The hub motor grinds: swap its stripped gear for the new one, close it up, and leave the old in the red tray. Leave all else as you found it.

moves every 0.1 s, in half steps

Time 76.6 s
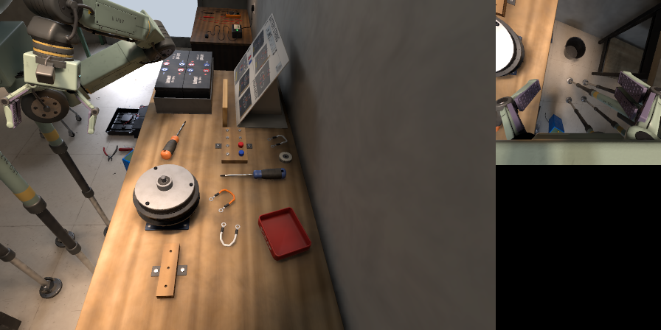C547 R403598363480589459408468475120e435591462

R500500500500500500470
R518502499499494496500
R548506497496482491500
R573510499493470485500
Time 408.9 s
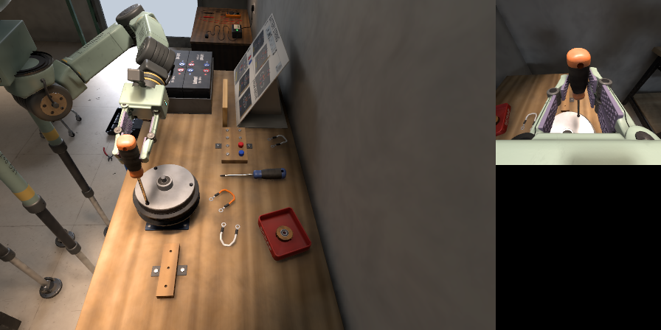C547 R450594344498532405400499502032e415588484

Re492484499
hold
hold
hold
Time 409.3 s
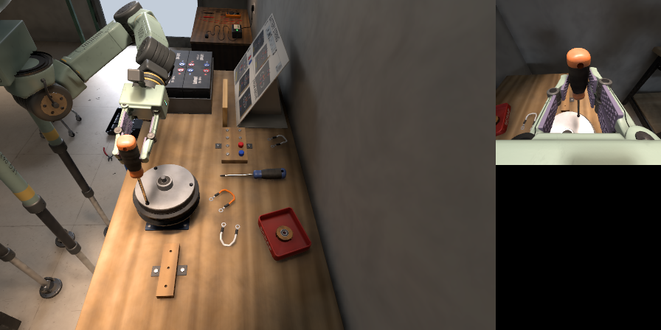C547 R450594344498532405400499502032e414586484

R500502502500510500500
R502504500500526500500
R504508499500536500500
R504512497500540500500
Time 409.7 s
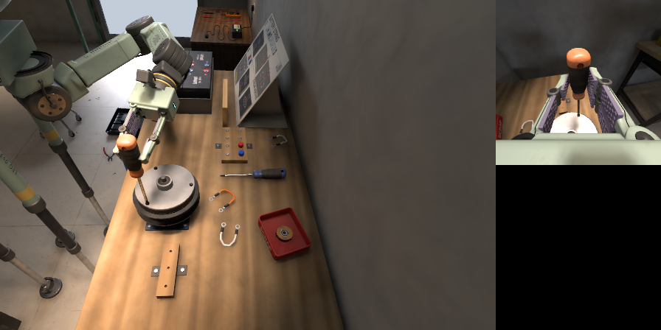C547 R451594345480532407402500521032e422594481

R504512497500538500500
R504512497500540500500
R503510495502540500500
R503510493502540500500
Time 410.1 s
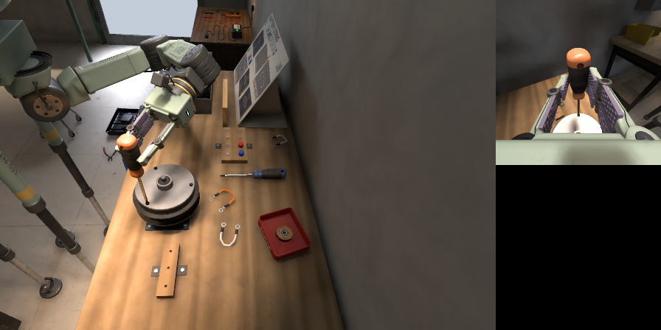C547 R452594344455532417412500548032e433603470

R499510494502540498500
R499510496500540498500
R501510494502540500500
R501510494502540500500
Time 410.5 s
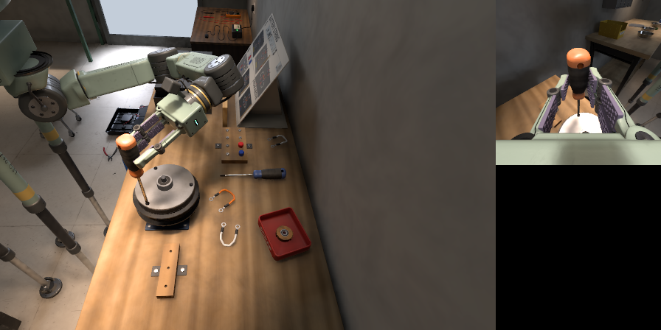C547 R452594344433532433429500571032e442606455

R501510494502532500500
hold
hold
hold
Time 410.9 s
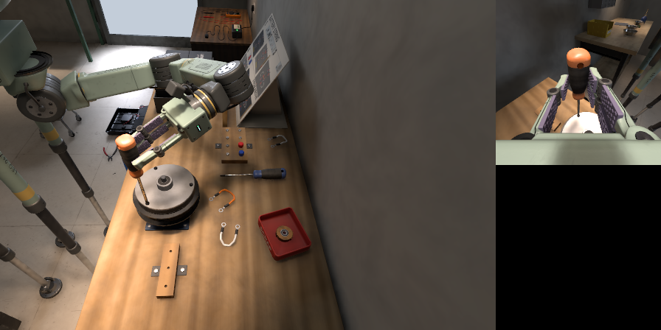C547 R452594343427532440436500577032e445606447

R502510498502512500500
R501510496502528500500
R499510496502538498500
R499510494502542498500
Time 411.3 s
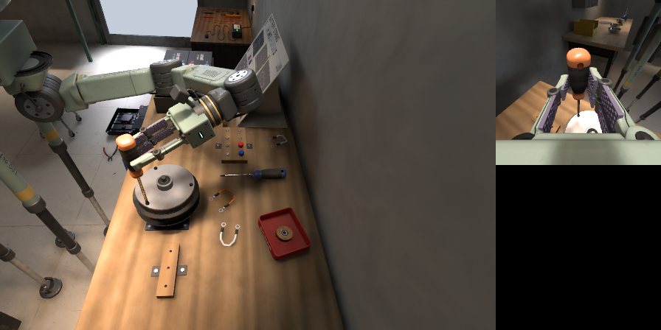C547 R453594343417532455452500588032e448606437

R500510498500532498500
hold
R498510500
R500510498502504500500
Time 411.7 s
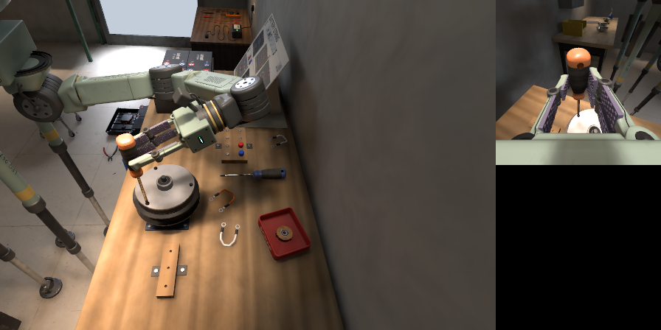C547 R453594343413531462460501592032e449606429

R500500500500500500500
hold
R500500500500500500500
hold
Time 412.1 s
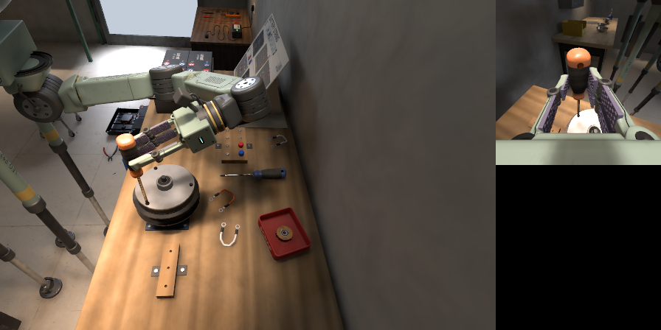C547 R453594343413531462460501592032e449606429

hold
R500492500
R500480500500496500500
R494464503502478498500
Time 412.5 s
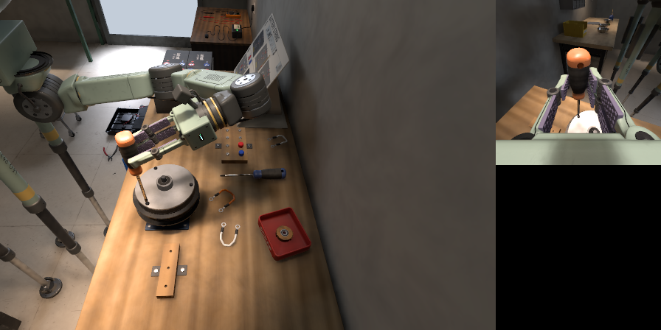C547 R453592343414531460458500591032e449605429

R490454510501460496500
R482468526501450496500
R479486532504448497500e450488641
R476498537504448497500e439488637
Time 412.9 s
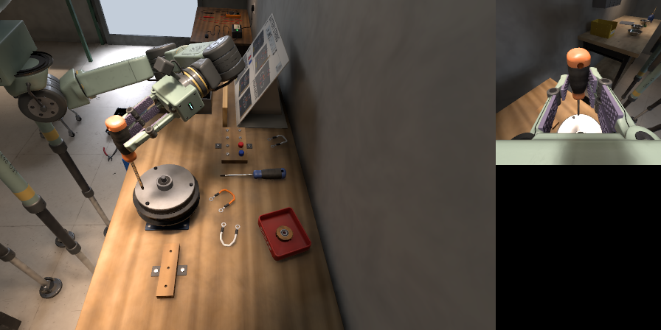C547 R449586348435535433429500570032e442602452

R478500538504450497500e429486626
R482500536504452497500e424484611
R488500535504450499500e416474600
R492500536504450499500
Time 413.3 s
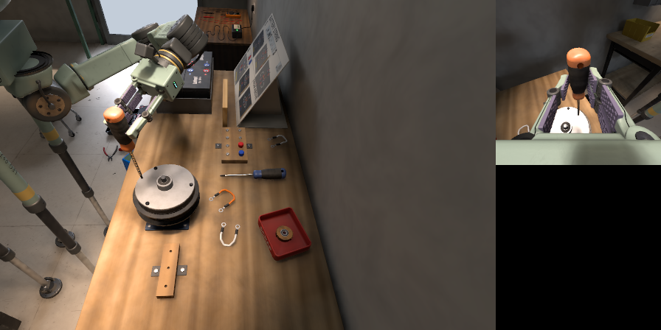C547 R445586355464538415408500539032e427597477

R499500539504450499500
R505500538504450499500
R509502539504452499500
R510502535504460499500
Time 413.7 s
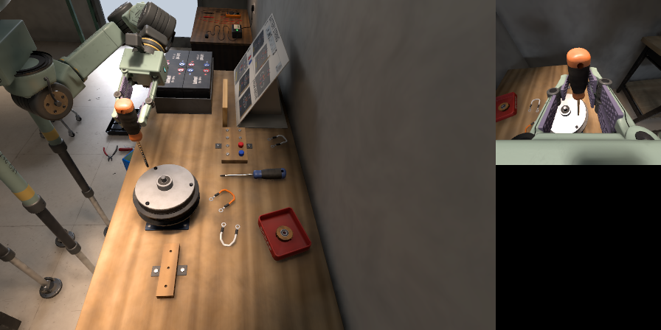C547 R447586363496541409400501504032e406589492

R509500529504470499500
R512502524502478502500
R509500517502484502500
R505500507
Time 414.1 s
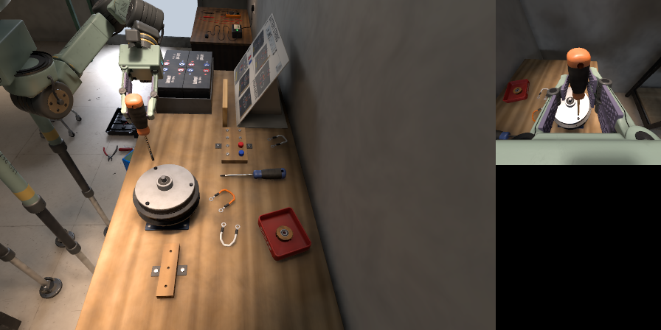C547 R449587368510543410401500489032e394583496

hold
hold
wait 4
R500502500
R496506503500498498500
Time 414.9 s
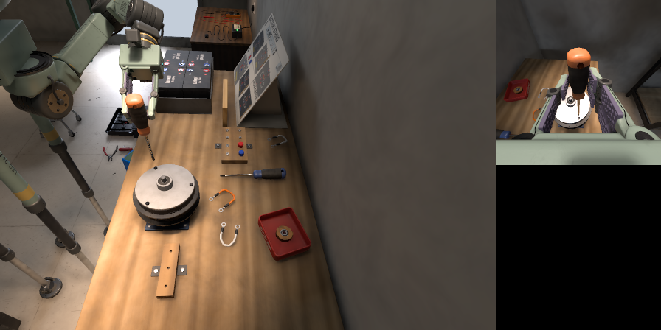C547 R449587368510543410401500489032e394583496

R496510503
R496512501e492502503
R498512498e498502500
R500512500e500504502
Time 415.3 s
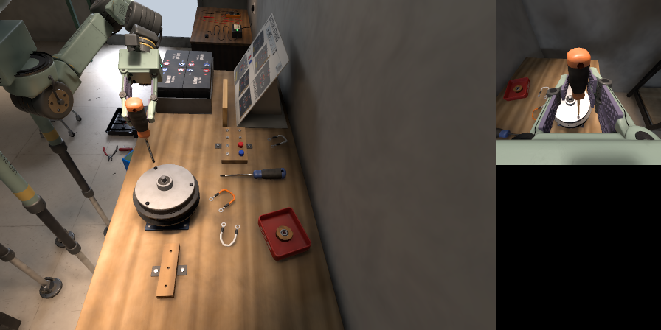C547 R448589368511543410401501488032e392583496

R500510502e500504502
R500512500e500504502
R500512500e498504502
R500512500e500504502
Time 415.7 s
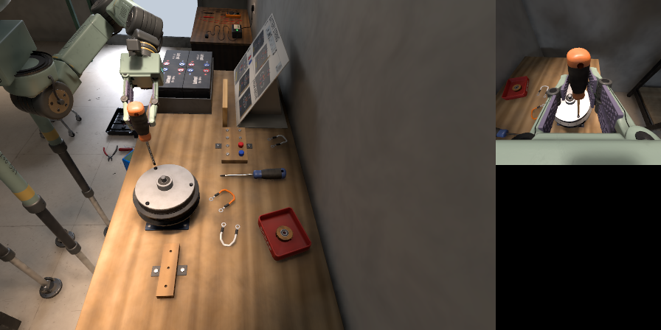C547 R448592368511543410401501488032e392584497

R500510500e500504502
R500510500e500504502
R500512500e498504502
R500512500e500504502
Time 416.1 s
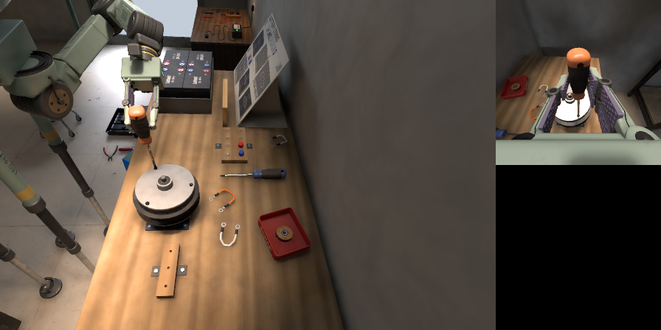C547 R448594368511542410401501488032e392585497

R500500500500500500500
R500500500
hold
hold
hold
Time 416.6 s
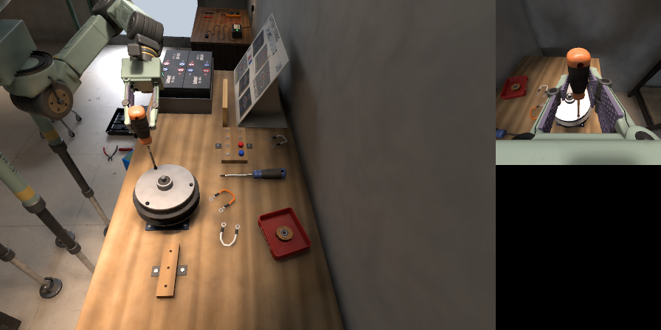C547 R448594368511542410401501488032e392585497

hold
hold
R502502502500510502500
R504504501501526504500
R506506501501536506500
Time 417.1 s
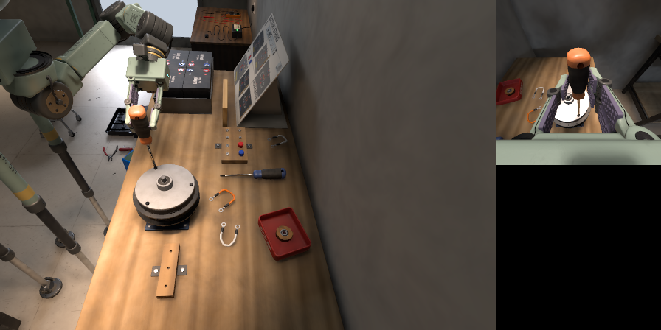C547 R449594368499542409400499501032e398590497

R504508499501540504500
R504506497501538504500
R504508497501538504500
R504508499499540504500
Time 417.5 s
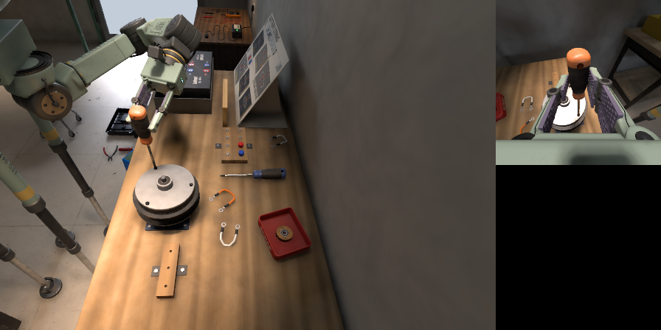C547 R450594368472542413404496529032e413599490

R504508499499540504500
R503508495501540504500
R501510496501540504500
R501508494501540504500
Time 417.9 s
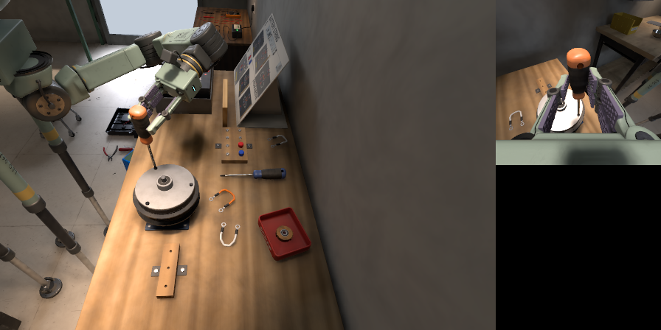C547 R451594368448539424416494554032e427604479

R501508496501540504500
R499508496500532502500
hold
hold
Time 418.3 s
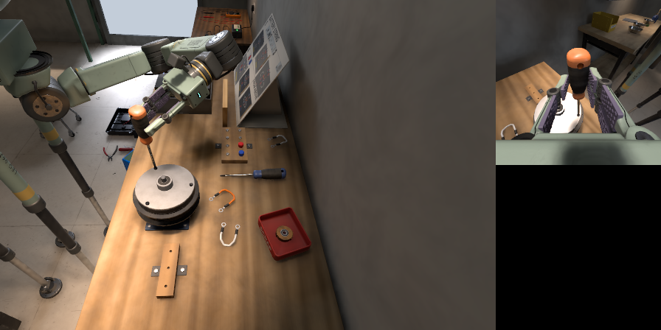C547 R451594368435538434427493568032e434606469

R500508498502502500500
hold
hold
R497508496502510500500
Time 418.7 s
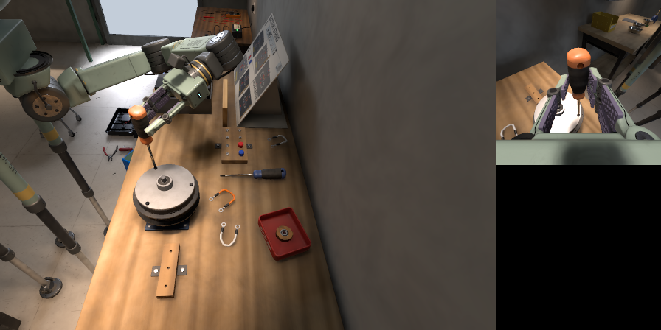C547 R451594368435538435427493568032e434606469

R502508498500522502500
R500508498500530502500
R499508496500532502500
R499508494502524502500
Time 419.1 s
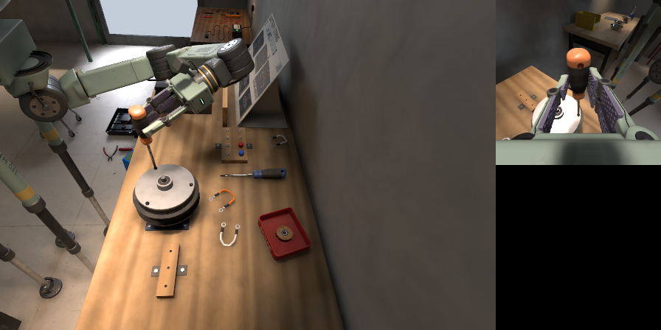C547 R451594367423537448442492581032e440606460

R499508496502514502500
hold
R500508500
R500500500500500500500
R500498500
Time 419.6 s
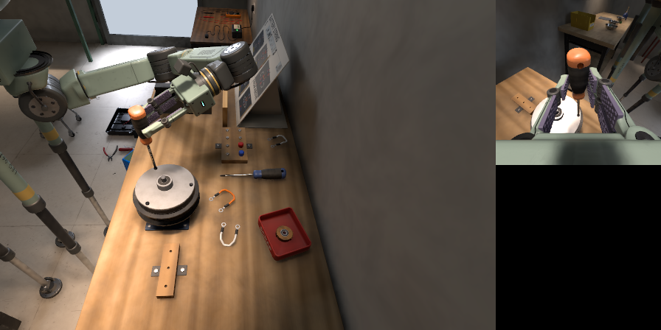C547 R451594367421537450444491582032e441606457

R500494500
R491490495505490493500
R484486489510474486500
R481490487511462484500
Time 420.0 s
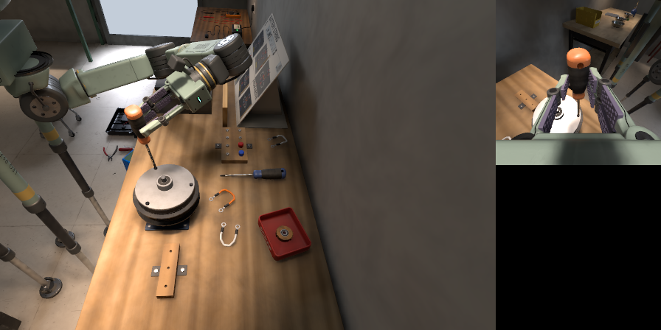C547 R450593366428542445437491577032e439603461

R487494486512454486500
R493496485512452488500e443452565
R498494486510452490500
R498494488508452490500
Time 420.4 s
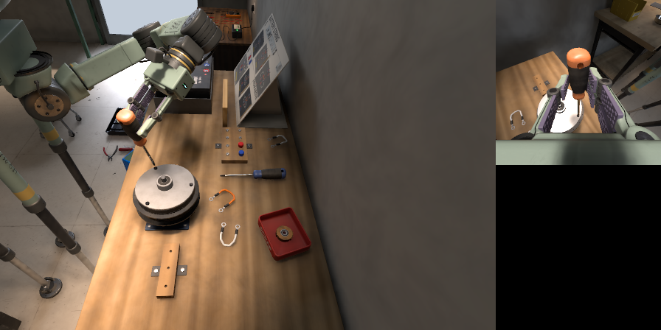C547 R448592362454554429414493551032e428594474

R503496491507452493500
R507496495505452495500
R511496496504452497500
R510494500502450498500e439468535
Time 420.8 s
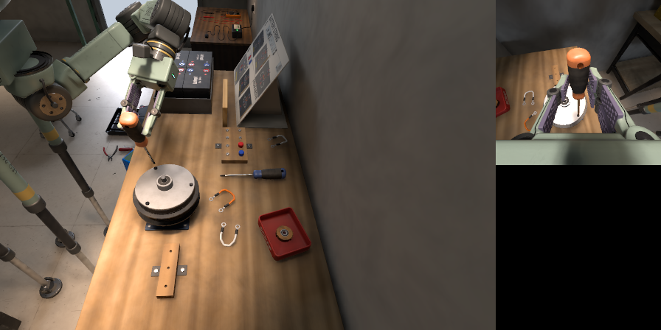C547 R449591361483558421402495517032e415584483

R509494503499452496500e449484531
R509494506497452496500e450488529
R508492511495452497500e448486526
R506490511495452497500e445478522
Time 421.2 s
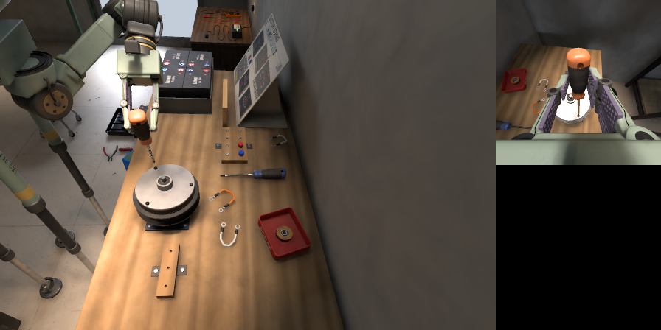C547 R451589362514557419402498482032e404580489

R502490514493452495500e438472519
R499490516491452494500e430468517
R496490521488454492500e423464512
R493492519488460492500e430464504
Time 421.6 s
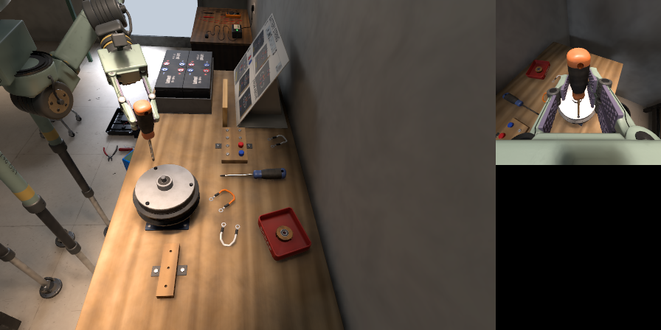C547 R451587366545551426414500448032e388573493

R490494514490468492500e441470500
R492498510493476493500e458480501
R493500507495486495500e476492502
R495500507495492497500e493504505
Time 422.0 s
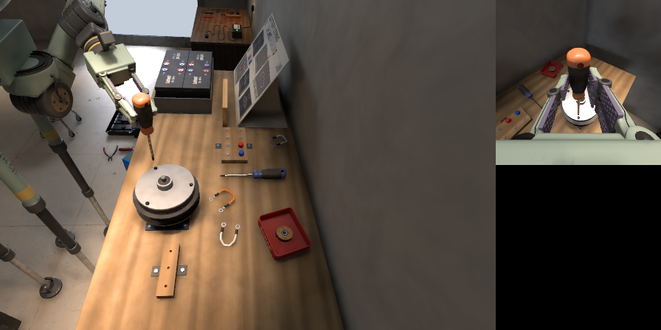C547 R449587368560544433425501434032e379568493

Re507512505
Re511512504
hold
R502500500500498500500
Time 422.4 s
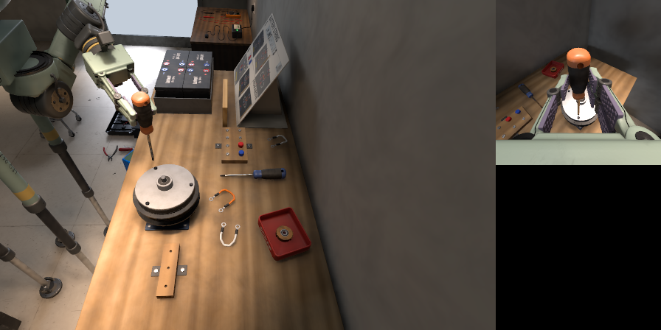C547 R449587368561542433426501433032e380570494

hold
hold
hold
R498502500e511508502
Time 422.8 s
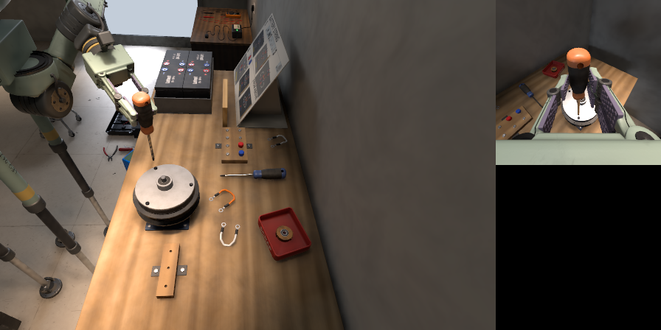C547 R449587368562543434427501432032e380570493

R498508500e517516505
R500512500e521518504
R504512499500500502500e519518505
R502510500e521518502
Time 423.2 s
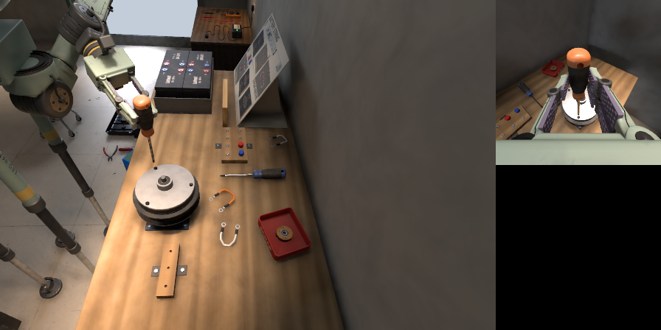C547 R449589368561543434427500432032e384573494

R502510502e519520505
R500510500e519518505
R500512500e519520505
R500512500e519520505
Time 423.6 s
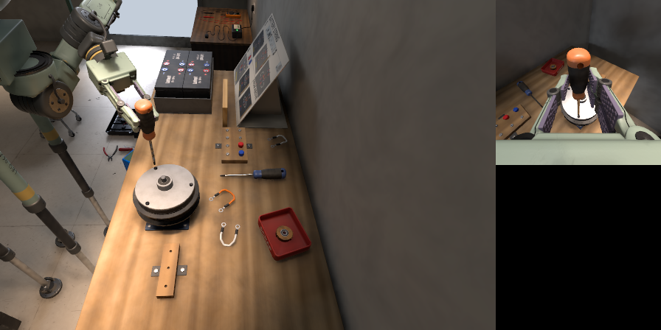C547 R449591368561543434427500432032e388577495

R498512500e519520503
R498510500e517520503
R500510500e519522503
R500510500e516518501
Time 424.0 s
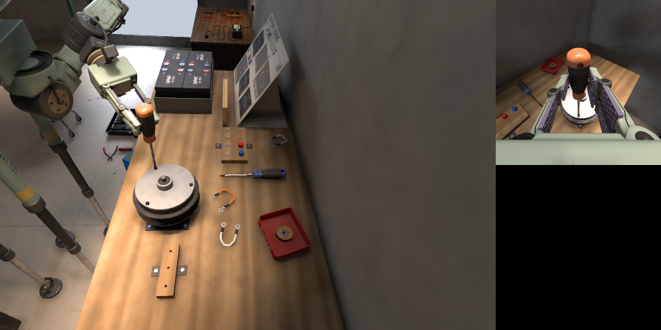C547 R449594368561543434427500432032e392582496

R500512500
R500514500
R500500500
hold
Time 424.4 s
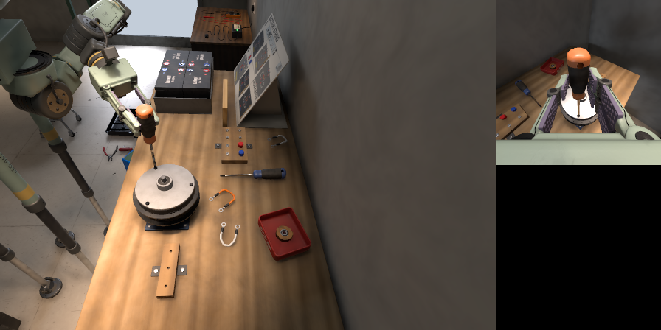C547 R449594368562542434427500432032e393583496

hold
hold
hold
hold
Re494492499
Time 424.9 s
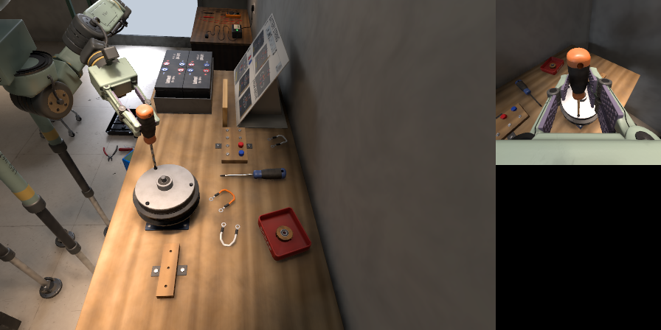C547 R449594368561543434427500432032e393583496

Re471470497
Re450448493
Re443440488
Re442442484
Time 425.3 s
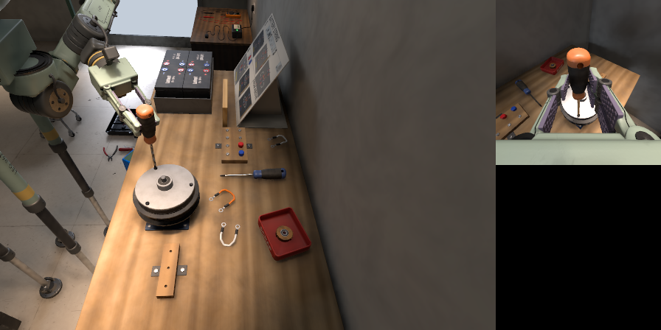C547 R449594368561543434427500432032e384574495

Re454454484
hold
hold
hold
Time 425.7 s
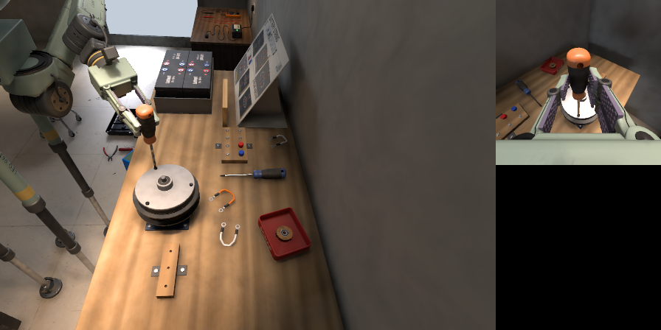C547 R449594368561543434427500432032e378568493

R500502502500506502500
R500504502500522502500
R505506503499534504500
R505508503497538505500
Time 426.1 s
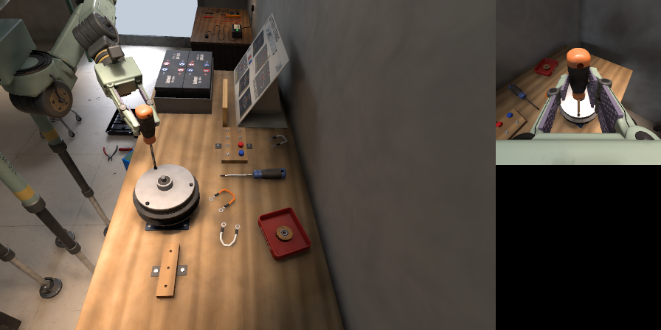C547 R449594369551543426418499443032e385579497

R507508503497540505500
R504510499498542502500
R499500496502490500500
hold
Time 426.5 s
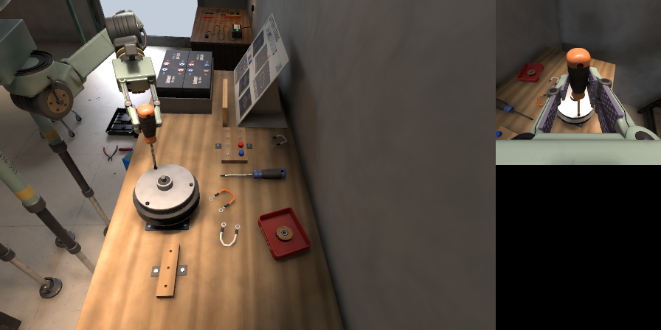C547 R450594369539543418411495455032e393592500

hold
hold
hold
R500492500
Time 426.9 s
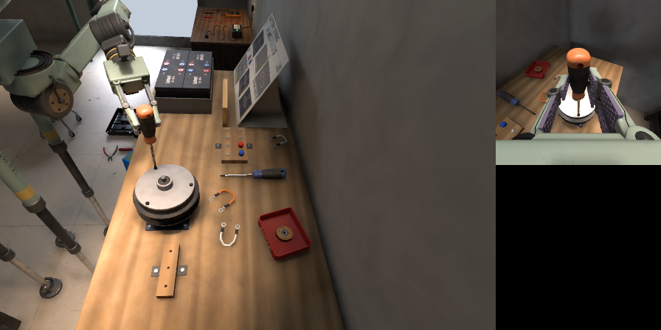C547 R450594369544543421413497451032e390587499

R500484500
R502470502500500502500
R502460500502502502500
R507474503507504505500
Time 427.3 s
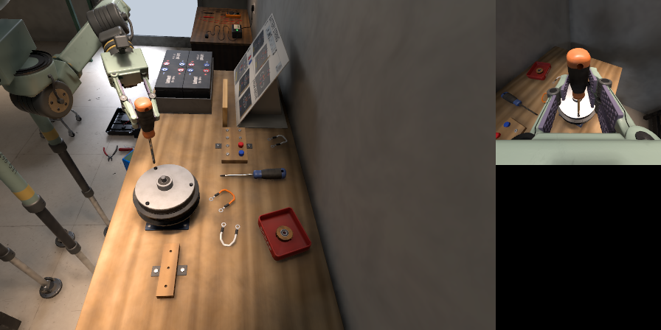C547 R450589369543545422413497451032e391585498

R512484510511506506500
R513494528520512509500
R518506542531516513500
R522522545538520518500
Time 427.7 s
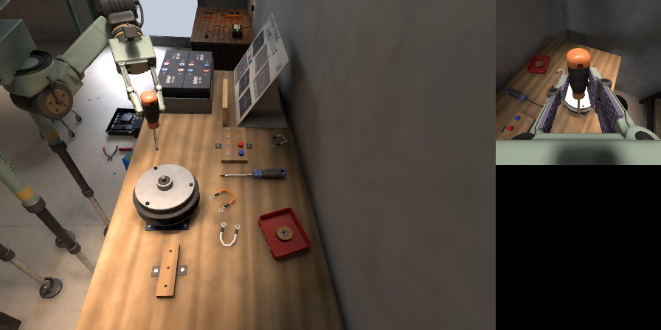C547 R453587374533559426409498458032e398586495

R519536537544524519500
R512546532548524516500
R505552530549524514500e542470460
R499556531549524512500e550490461
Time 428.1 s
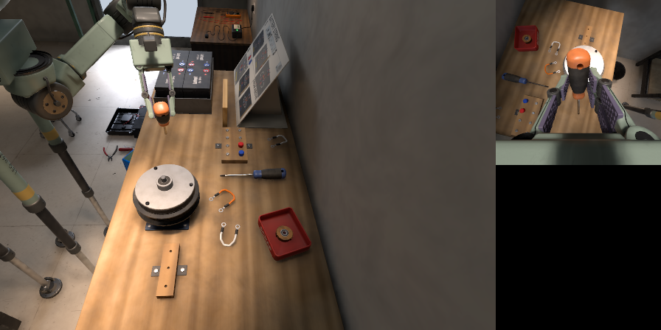C547 R456596382513583446403498474032e407581488

R494562536548524510500e550498461
R489568539550524507500e547506465
R483572542552524505500e539506471
R481578550551524503500
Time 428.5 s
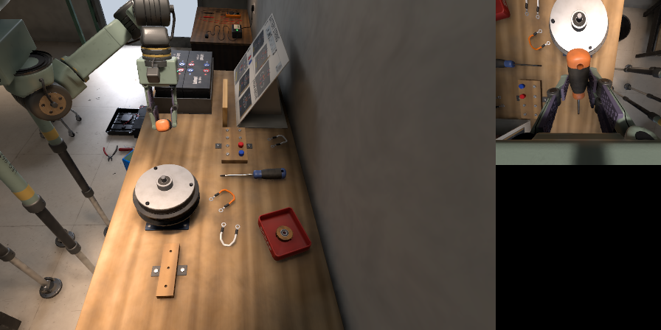C547 R454610390501597477400499491032e417582480

R478580561549524501500
R474580572547524500500
R475586578546522498500
R479592567538518497500
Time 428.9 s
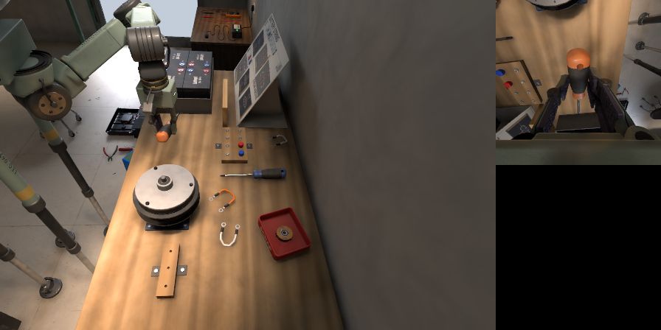C547 R449628404501599512400500509032e416581481

R483596554528514497500
R489584530514508498500
R496566511
R498548500
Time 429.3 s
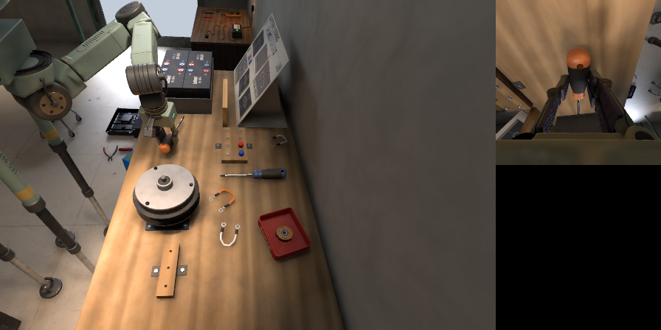C547 R446646412503597524401500516032e416586483

R500530498
R500518498
R500512500
R500506500
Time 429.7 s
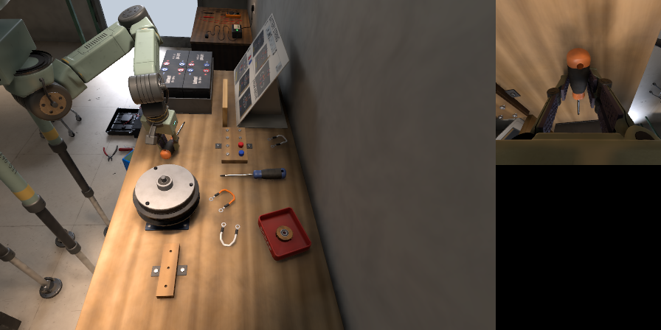C547 R446651412504597525401500516032e417588483

hold
hold
R500500500500500500500
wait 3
R500500500500500500523
hold
